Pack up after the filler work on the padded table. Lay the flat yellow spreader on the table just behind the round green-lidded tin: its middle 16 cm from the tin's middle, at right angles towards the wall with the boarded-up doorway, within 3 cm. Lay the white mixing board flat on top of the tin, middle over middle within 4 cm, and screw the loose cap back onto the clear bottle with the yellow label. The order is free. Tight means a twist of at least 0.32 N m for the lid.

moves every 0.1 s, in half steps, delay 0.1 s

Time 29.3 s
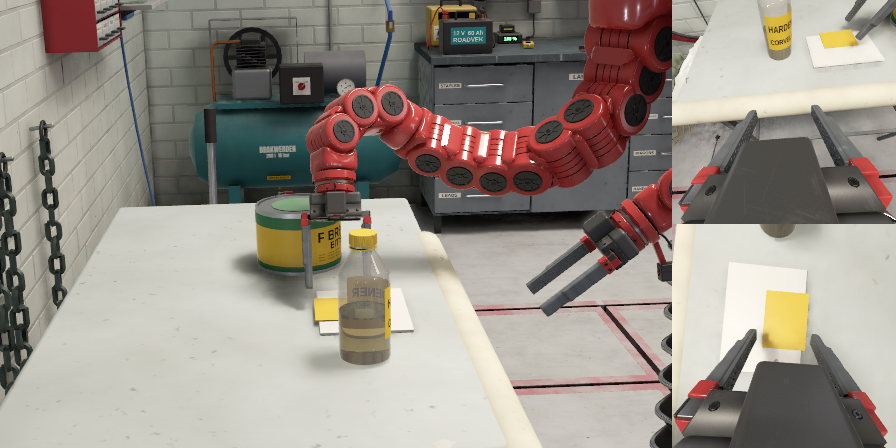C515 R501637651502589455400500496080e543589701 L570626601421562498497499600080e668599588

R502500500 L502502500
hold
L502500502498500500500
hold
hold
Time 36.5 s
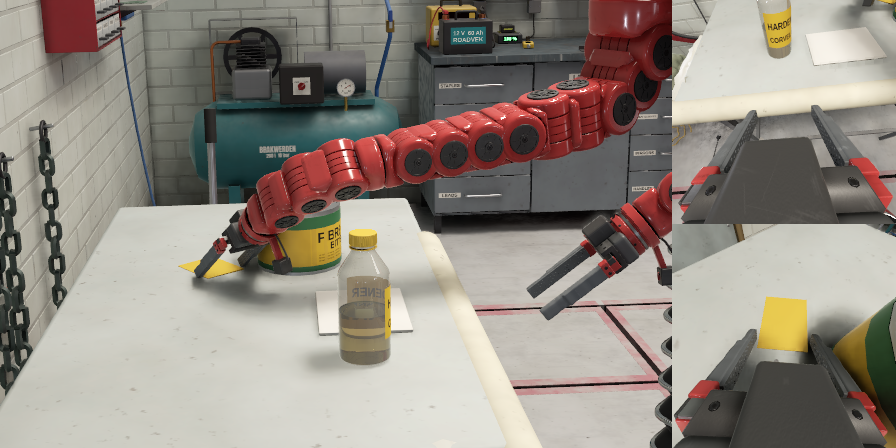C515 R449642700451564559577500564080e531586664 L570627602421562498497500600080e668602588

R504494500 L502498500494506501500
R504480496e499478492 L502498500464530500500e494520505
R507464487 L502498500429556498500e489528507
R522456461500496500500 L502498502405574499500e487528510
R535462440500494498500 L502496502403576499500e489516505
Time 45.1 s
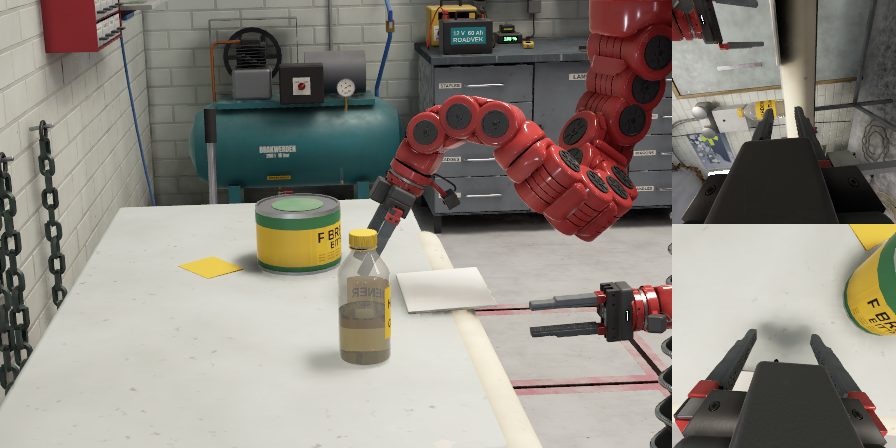C515 R508630665451587497494500600080e582593647 L572641627400505496505600500030e690645627

R410400526497496525500e443454529
R414404536497498525500e444458539
R415406548497500523500e437464547
R421416565498504520500e432478556 L496498517
R427426583498508518500e433480568 L489498544e483516546
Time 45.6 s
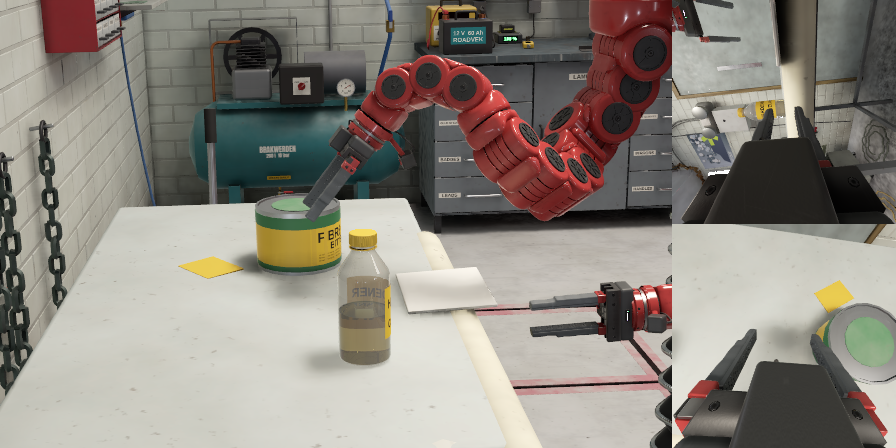C515 R487608673437578496493500600080e567583655 L572641627400505496505600500030e690645627

R436438596500510514500 L480498573
R446450609499512510500 L476496591
R455462620499514508500 L472498592
R462470625499516506500 L469498578
R466478627500516504500 L464500556
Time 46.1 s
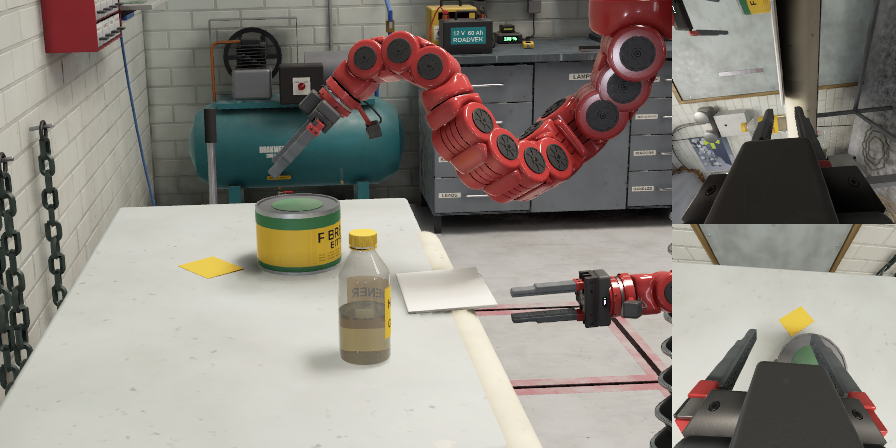C515 R473597697430572502502500600080e553579673 L567641644400505495505600500030e685648643

R470482626500518502500 L461500533
R472482628500518502500 L459498515
R474482628498518502500 L458498503
R474482628500518502500 L468502498500500500470
R474480628500518502500
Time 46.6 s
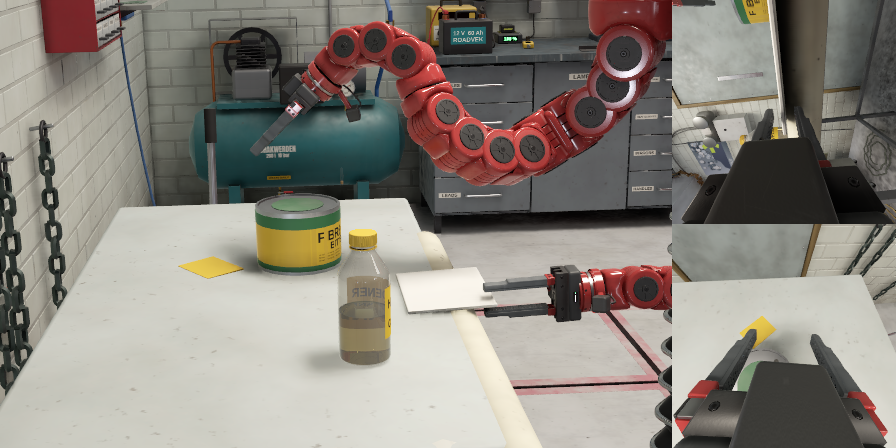C515 R466593726431571512516500599080e544578696 L557642649400505496505600500030e675649652

R474480626500516502500
R474480626500516502500
R476484611500514502500
R483486584498512504500
R490490553498508502500
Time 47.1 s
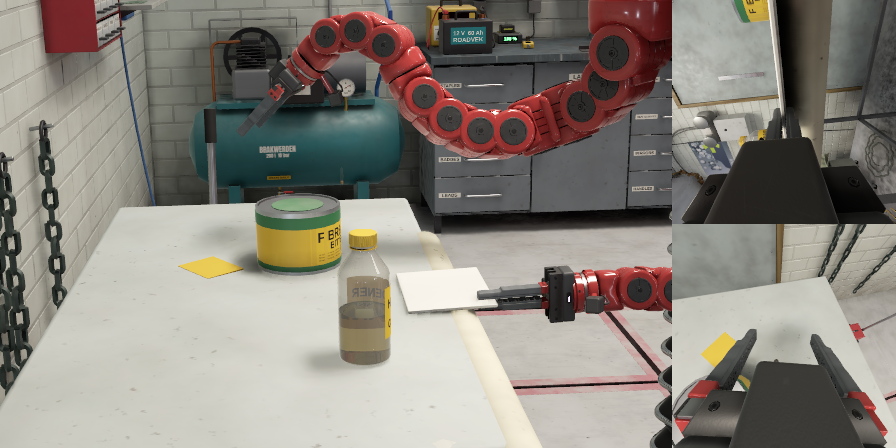C515 R459590753433572521529499596080e540573722 L555642649400504495504600500005e673649651

hold
R501494506
hold
hold
R502496500
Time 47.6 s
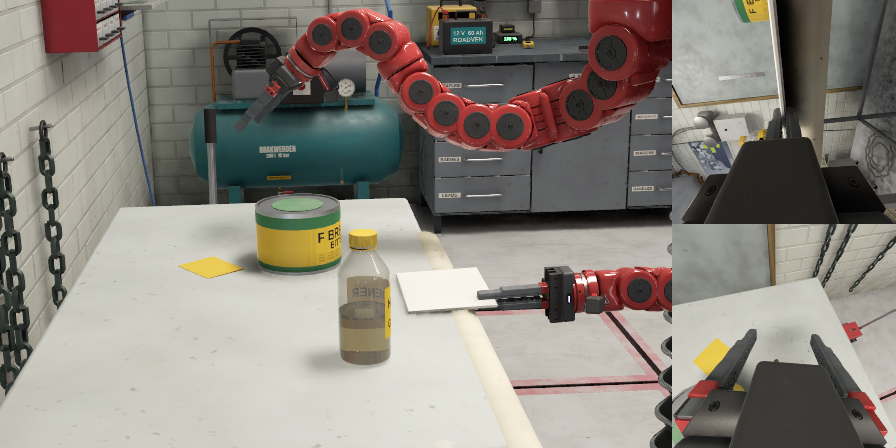C515 R458589758433571522531500595080e539572729 L555642649400504495504600500005e673649651

L500486502
L496462504500502498500
L479440512502504504500
L453434528505508509500
L426438543510512513500
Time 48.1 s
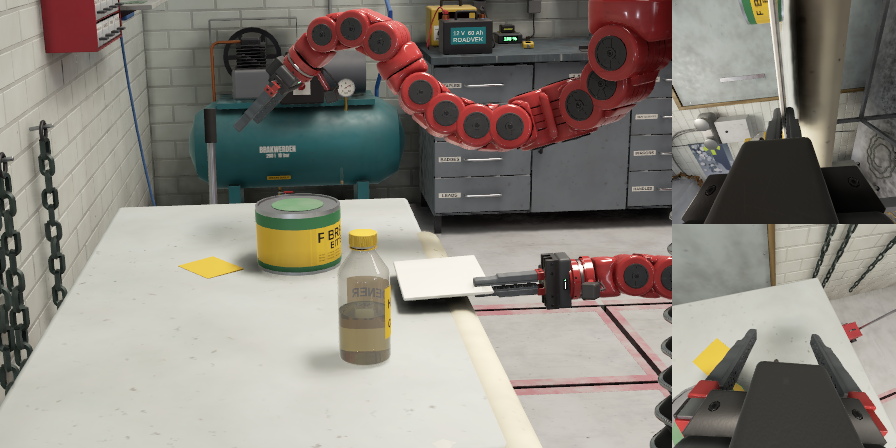C515 R458589758433571522531500595080e539572729 L553635651400504497504600501005e670647650

L407442553510518515500
L400442560512522517500
L398442560510528519500
L400444562510530515500
L403446563505530511500
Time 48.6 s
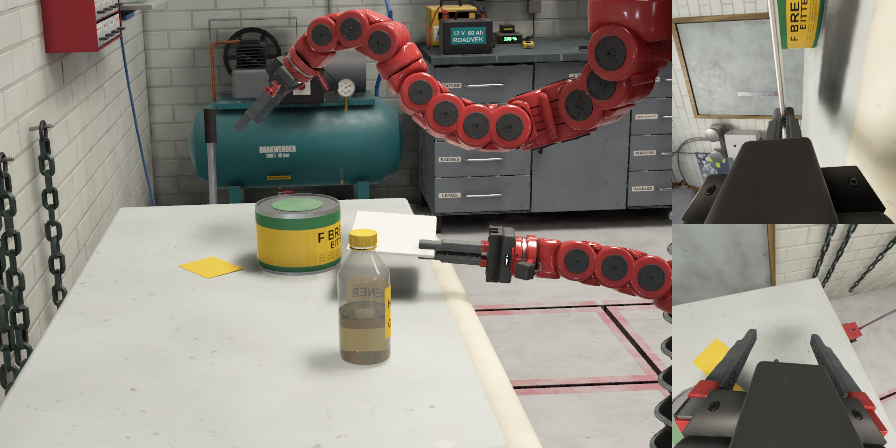C515 R458589758433571522531500595080e539572729 L528621665402490515491599509005e643642644

L409454563503526508500
L418462560498520504500
L425472553496514500500
L439476545496510498500
L452484534496504496500
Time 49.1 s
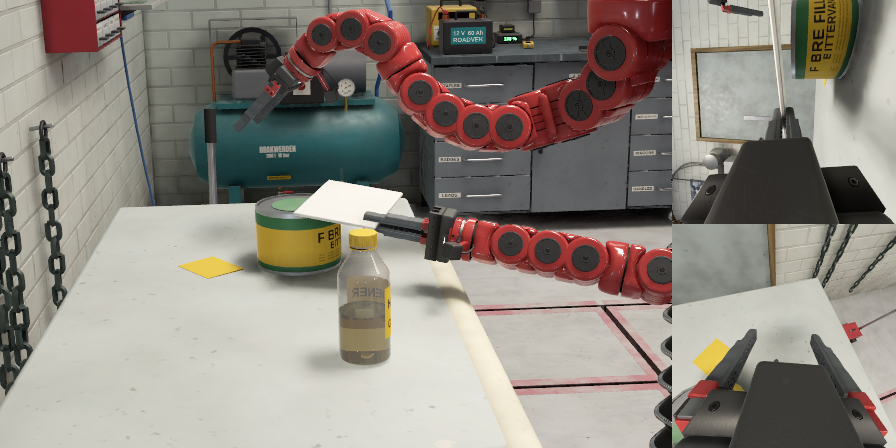C515 R458589758433571522531500595080e539572729 L510615677405487530490599510005e625631641

L461482525496502496500
L464476518496500498500
L466478516496500498500
L464488520495500494500
L459498529495502491500
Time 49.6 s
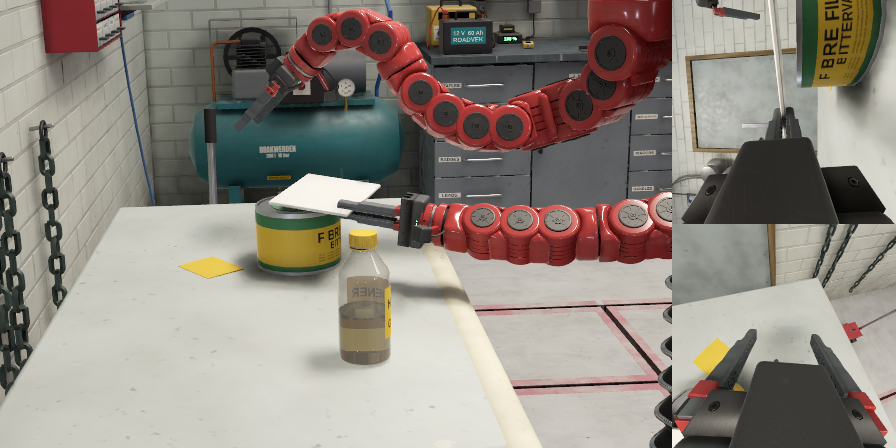C515 R458589758433571522531500595080e539572729 L501611682406490532492599506005e616616652

L452500536493502489500
L452498538493502489500e442436555
L463504528493500491500e453464529
L478512517495500494500
L493524505
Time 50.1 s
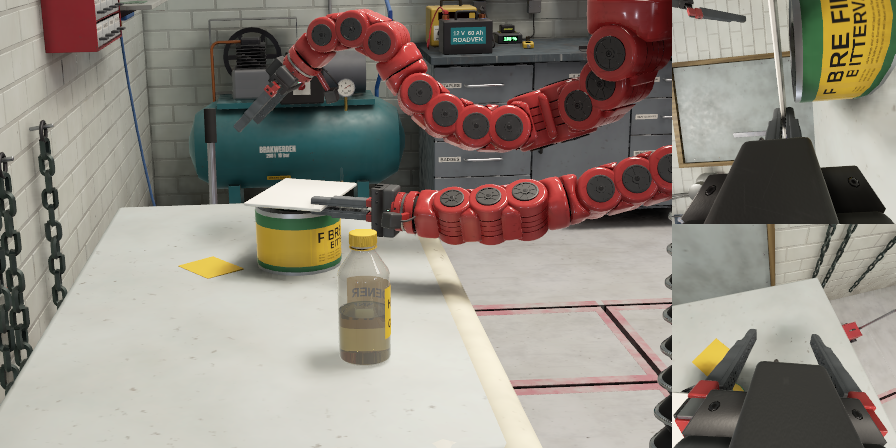C515 R458589758433571522531500595080e539572729 L489612690406500533500600500005e604604666

L500526500
hold
hold
L506502499
R502498502
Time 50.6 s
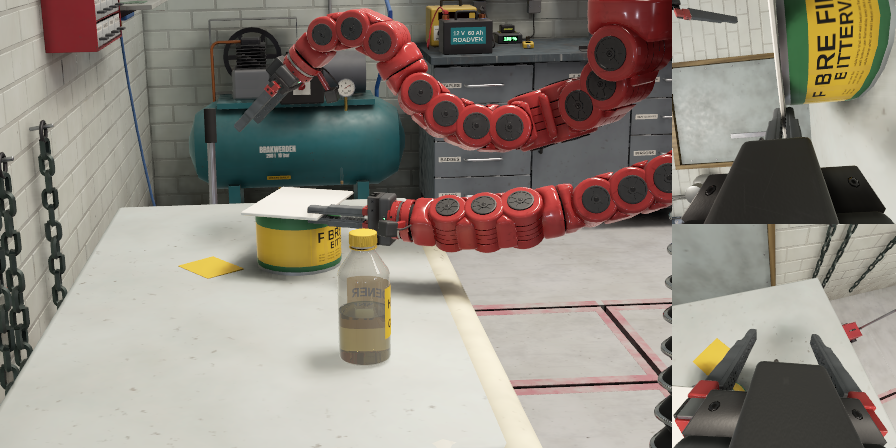C515 R458589758433571522531500595080e539572729 L489615690406499533500600500005e603607665

hold
hold
L504506500
L504508500498502498525
hold
R502498500
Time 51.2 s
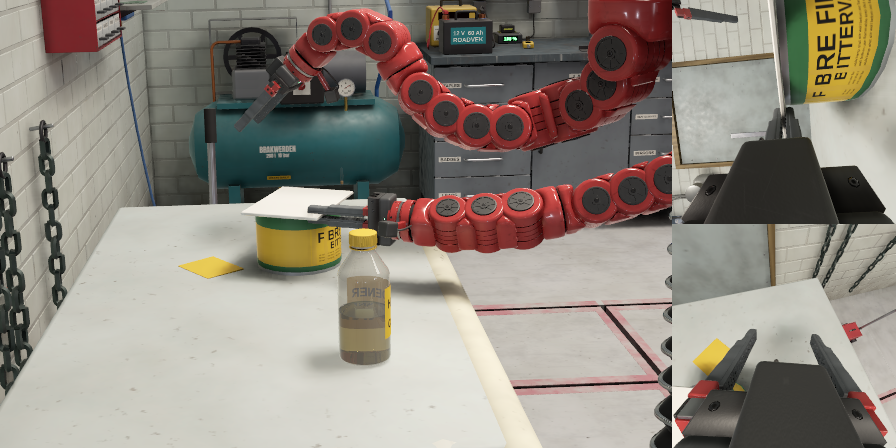C515 R458589758433571522531500595080e539572729 L489616690406499533500600501009e603607664

hold
L512496497500498500540
L535500486
L560502479
L569494474e565532456
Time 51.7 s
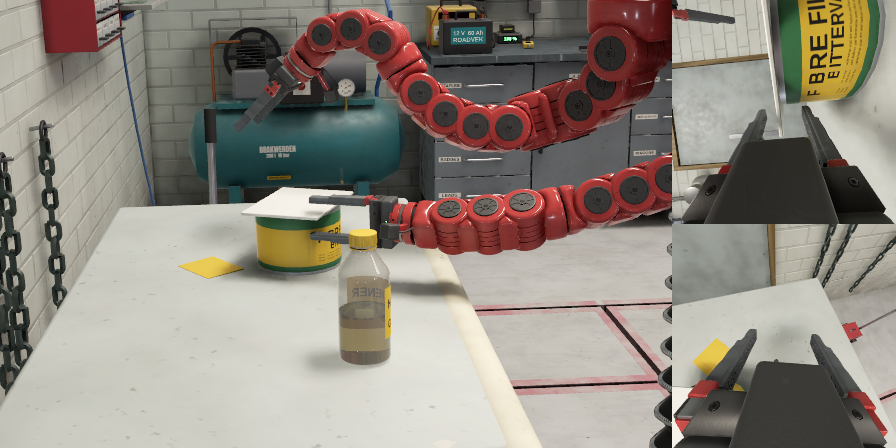C515 R458589758433571522531500595080e539572729 L491617689406501533501600500059e605608664

L568490476e560528441
R504496500 L562486479500500504500e548528424
L560494481
L561500485
L545502487502502500500
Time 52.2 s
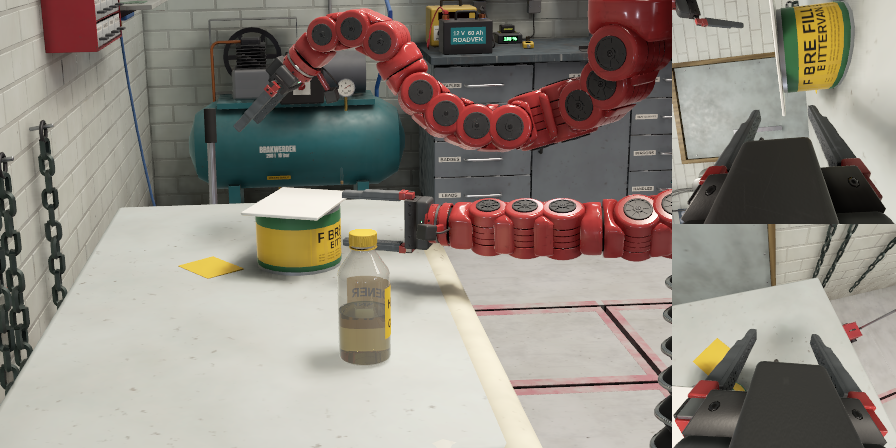C515 R458589758433571522531500595080e539572729 L505616683406500533500600499070e619615649

hold
L507500495
L504496500500500500500
hold
hold
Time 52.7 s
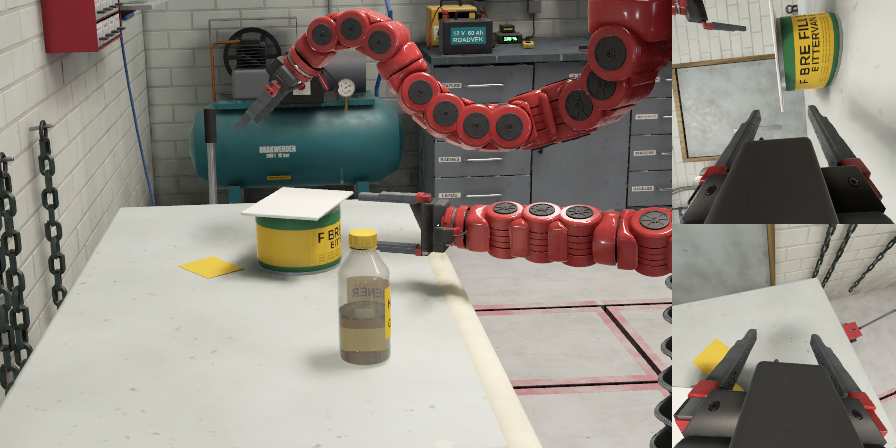C515 R458589758433571522531500595080e539572729 L510617682406500534500600500070e622617641

hold
L502498502
hold
hold
hold
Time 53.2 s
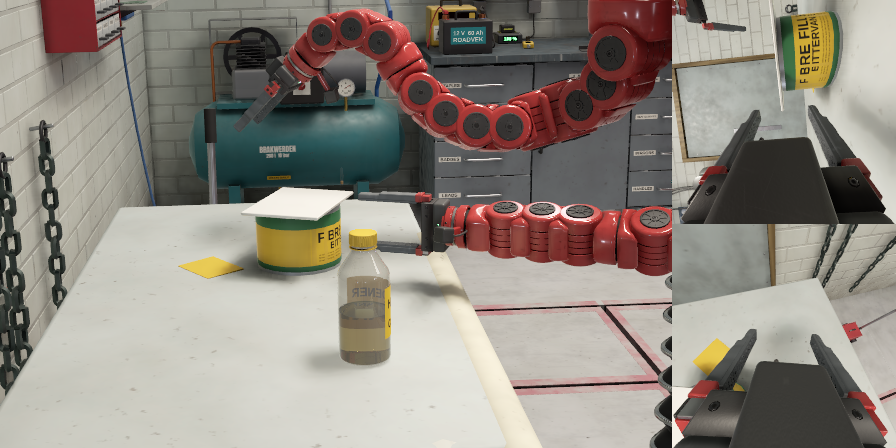C515 R458589758433571522531500595080e539572729 L510617682406500533500600500070e622617641

hold
hold
hold
hold
hold
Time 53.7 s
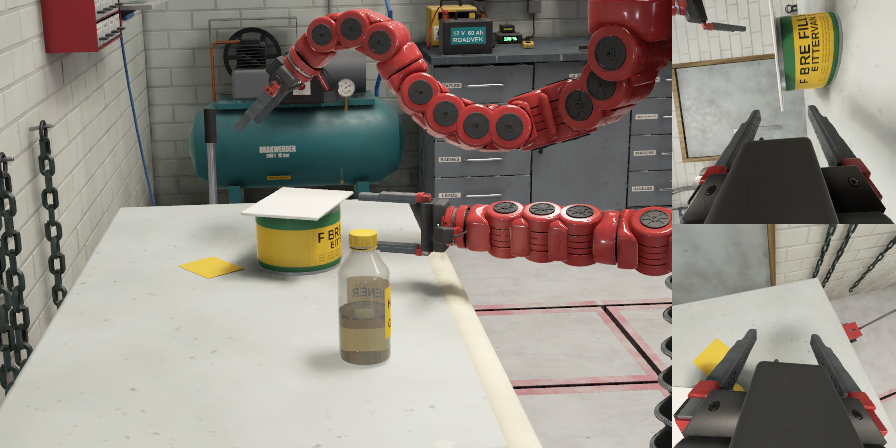C515 R458589758433571522531500595080e539572729 L510617682406500533500600500070e622617641

hold
hold
hold
hold
hold
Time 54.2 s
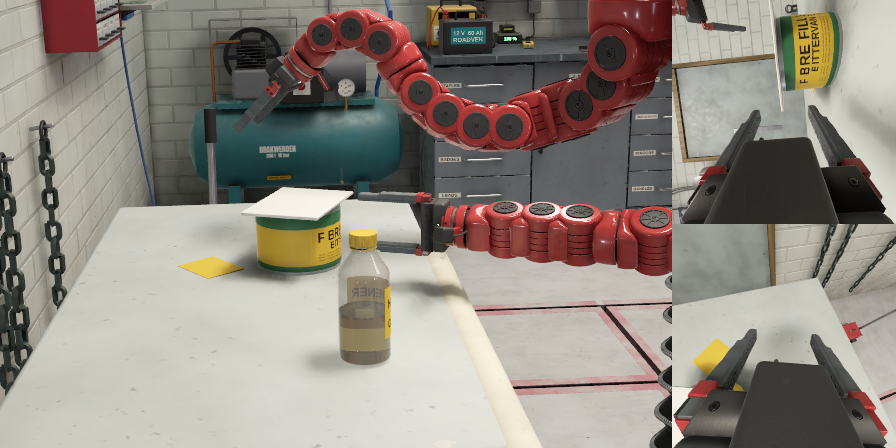C515 R458589758433571522531500595080e539572729 L510617682406500534500600500070e622617641

done
